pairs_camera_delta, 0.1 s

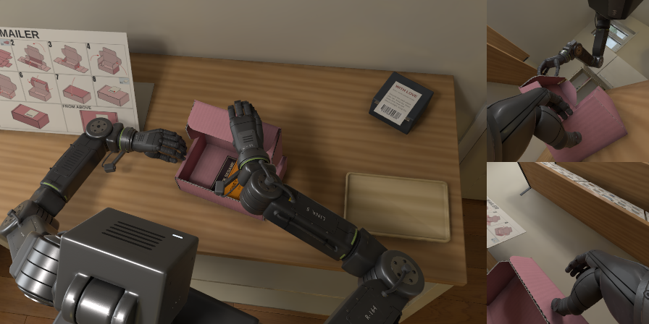R -14 -85 1051, -10 -32 94, -18 -92 -33, 50, tips 14 10 104, 17 72 105, 3 73 105, -10 73 102, -22 73 92. L -168 -10 1225, 78 41 47, -59 25 77, 31, tips 13 -18 105, 18 -61 106, 4 -61 105, -11 -61 102, -23 -63 92. Base. Camera 1140, -6 -45 -89

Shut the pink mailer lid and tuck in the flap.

R: position x=-2 y=+3 z=+8 rotation rx=-12.5 ry=+2.9 rz=-0.6 grip=+9 thumb thumb_x=-3 thumb_y=-10 thumb_z=+0 index index_x=+0 index_y=+0 index_z=+0 middle middle_x=+0 middle_y=-1 middle_z=+0 ring ring_x=+0 ring_y=+0 ring_z=+0 little little_x=-1 little_y=+3 little_z=-1 | L: position x=+1 y=+4 z=+6 rotation rx=-0.2 ry=-1.0 rz=+0.4 grip=-15 thumb thumb_x=+0 thumb_y=+0 thumb_z=+0 index index_x=+0 index_y=+6 index_z=-1 middle middle_x=+0 middle_y=+14 middle_z=-5 ring ring_x=+0 ring_y=+0 ring_z=+0 little little_x=+0 little_y=+0 little_z=+0 | base forward=+0 left=+0 turn_left=+0.0
